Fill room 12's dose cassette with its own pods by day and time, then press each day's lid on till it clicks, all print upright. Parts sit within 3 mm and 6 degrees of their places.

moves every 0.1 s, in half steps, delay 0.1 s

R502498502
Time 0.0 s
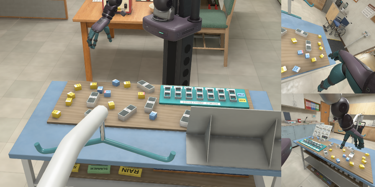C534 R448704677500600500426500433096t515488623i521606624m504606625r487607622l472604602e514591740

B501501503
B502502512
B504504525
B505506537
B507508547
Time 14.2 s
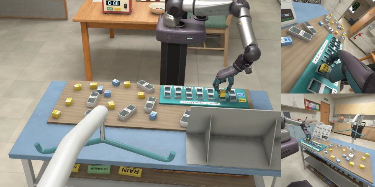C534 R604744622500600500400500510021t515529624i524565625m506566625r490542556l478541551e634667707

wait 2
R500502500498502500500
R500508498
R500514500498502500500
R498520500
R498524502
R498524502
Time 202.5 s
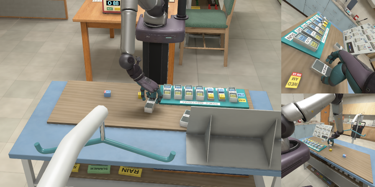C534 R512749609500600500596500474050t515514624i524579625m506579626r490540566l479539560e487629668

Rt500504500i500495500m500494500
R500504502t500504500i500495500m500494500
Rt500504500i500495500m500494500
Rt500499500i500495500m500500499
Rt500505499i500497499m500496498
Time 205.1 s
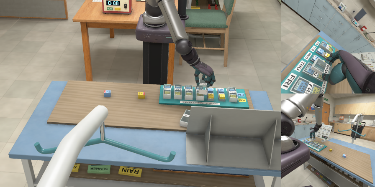C534 R582736626500600500599500488033t515521624i524569625m507569626r490542556l478542551e519616669

R536518512
R517518506
R505514503
R500508502
R498504502
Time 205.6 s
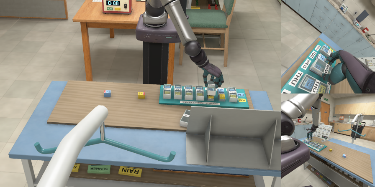C534 R591740628500600500599500489033t515521624i524569625m507569626r490542556l478542551e524619667

hold
hold
hold
R499510504498498500500e501510494
R499522506e499518487
R499530506498498500500e496526481
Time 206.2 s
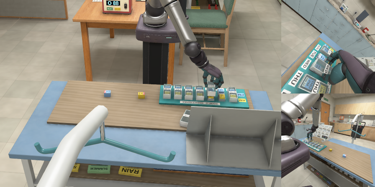C534 R591741628500600499599500490033t515521624i524569625m507569626r490542556l478542551e524620666

R499530504e496526481
R500530502e496526481
R500526502e498524483
R500518502e497518487
R498508502e497510493
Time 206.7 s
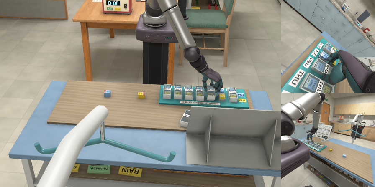C534 R591748629500600499600500491033t515521624i524569625m507569626r490542556l478542551e523625663

Re500504498
hold
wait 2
R500500502t501519496i499491498m499490497
R500502502t500499500i500499500m500499500
R500500502t500498500i500502500m500502500
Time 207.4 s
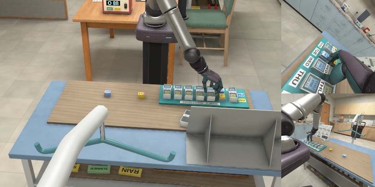C534 R591749629500600499600499491034t515520625i524569625m506569626r490542556l478542551e523626662

R500498502t500497500i500504500m500504500
R500486502t500497500i500507500m500507500r500499502l500499501
R500474502t500499500i500503500m500504500r500498503l500500502
R497460497t500495500i500507500m500507500r500498506l501498505
R490452492t500496500l500499503
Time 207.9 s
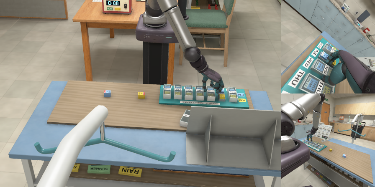C534 R591747629500600499600499491044t515516625i524575626m506576626r490541558l478541553e523625663

R477454474500504500500t500497500m500504499l501497504
R463462455500508500500r500500502l501498503
R442476428500514500500r500500502
R426488408500518498500t500501500r500500502l500500502e485510493
R413496392500522498500r500500502e483522484
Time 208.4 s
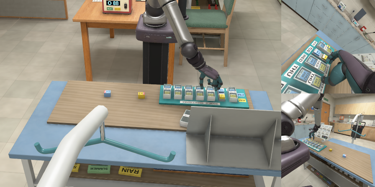C534 R585739620500600499599499485052t515513625i524580626m506580625r490540564l479538558e522620666

R409500383502522500500r500500502e484532478
R406506379502522500500l500501501e482544469
R406514379500522500500e481552465
R410520388500522500500
R418522398500520500500
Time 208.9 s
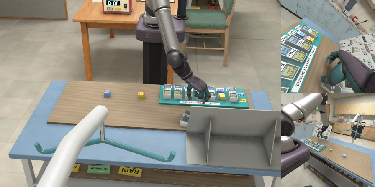C534 R566740595501600500595499470051t515514625i524580626m506580625r490540566l478539560e518627661

R434522420500516500500
R453522442500512500500
R472520469
R489518487
R497512497
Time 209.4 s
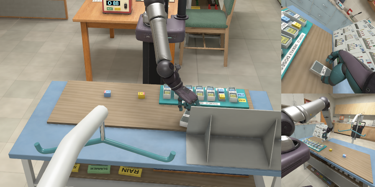C534 R555745581501600501592500461051t515514625i524580626m506580625r490540566l478539560e516637656

R498510502
hold
hold
hold
R498512502
R498526502498500502500t500505500i500495500m500495500
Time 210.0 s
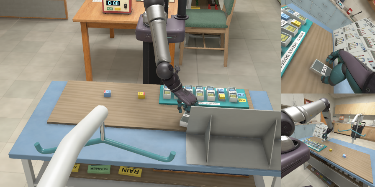C534 R555747580501600500592500461051t515514625i524580626m506580625r490540566l478539560e515639655

R498530502
R498524502t500505500i500495500m500495500
Rt500504500i500494500m500495500
Rt500504500i500494500m500495500
Rt500504500i500494500m500495500
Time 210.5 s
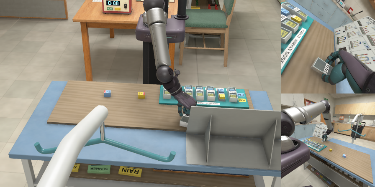C534 R554752580500600499592500461040t515519625i524574626m506574625r490540566l478539560e515642654

Rt500500499i500499500m500495500
Rt501513497i499494498m500495498r500500499l500500499
R500498502t502527492i498488496m499490496r500500497l501500497
R500486502t503537487i498483495m499486494
R499470504t503535488i498483495r500500497l501501497
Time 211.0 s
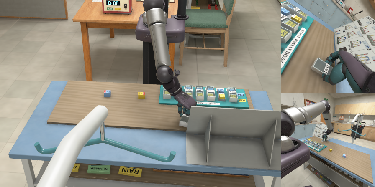C534 R554752580500600499592500461034t515521624i524570625m506570625r490540565l479539559e515642654

R503452507i498482495m500485494r500500497l501500498
R508440512r500500497l500500498
R523438526500496500500r500500497l500500498
R540440540500492500500
R562450561500488500500r500501497l500501498e528446529
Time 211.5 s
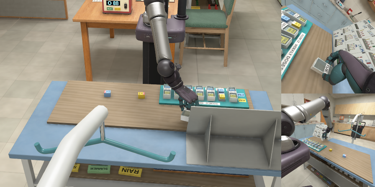C534 R556743582500600499592500461033t515522624i524570625m507570625r490540560l479540555e516635657

R579462577502486500500e534448530
R592478590502484498500e535456528
R599488596500482500500t504535488m499484494r499501499l500501498e536464524
R603496599500482500500e536470522
R602498601500482500500e539474519
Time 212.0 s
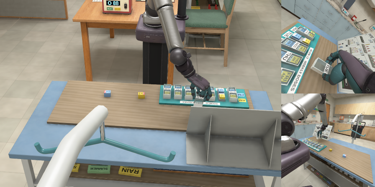C534 R572736597500600500596500471033t515522624i524570625m507570625r490541557l479541552e522625663

R604498601500482498500r500501499e539478517
R602498601500482498500
R597500596500482500500
R587504585500484500500
R569508569500486500500
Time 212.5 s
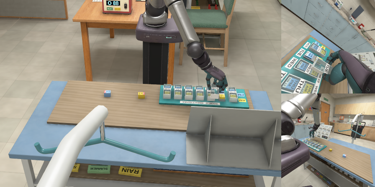C534 R594737618500600500599500483033t515522624i524570625m507570625r490542556l478542551e530620667

R548514550
R526518528
R513518515
R503514507
R499510504
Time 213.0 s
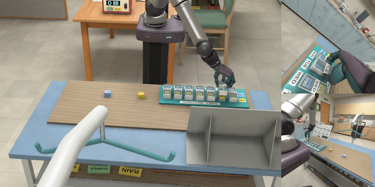C534 R605740627500600500599500489033t515522624i524570625m507570625r490542556l478542551e535621667

hold
hold
hold
R498510502
R498520502
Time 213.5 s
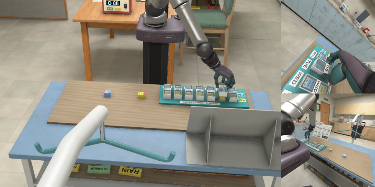C534 R605741627500600500599500489033t515522624i524570625m507570625r490542556l478542551e535622666

R498528502
R498528502
R498526502
R498522502
hold
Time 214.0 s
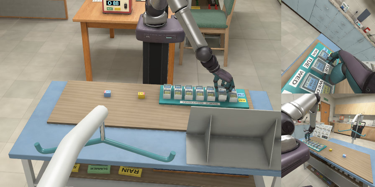C534 R605747627500600500599500489033t515522624i524570625m507570625r490542556l478542551e534626663

hold
R498500502498500500500t505535488r500501499
hold
hold
R500500502
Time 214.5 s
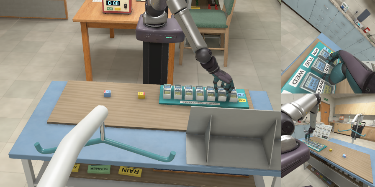C534 R604748627500600499599499489033t515522624i524570625m507570625r490543556l478542551e533628662

Rt502518496i499491498m499492497
R500498502t499500500i500499500m500499500
Rt500498500i500502500m500502500
R498496502t500497500i500505500m500505500
R498490502t500498499
R500478502i500502500
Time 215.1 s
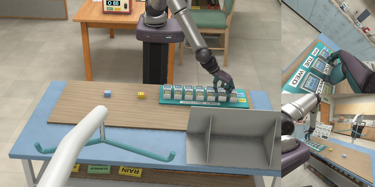C534 R604748627500600499599499489038t515519624i524572625m507571624r490543556l478542551e533628662

R502466502m500503501
R503458503t500499500m500500501r500499502l500499501
R512460501t500500501r500498504l500499504
R525472497i500501500r500497504l500499503
R542484497r500499505l501499505e542500512
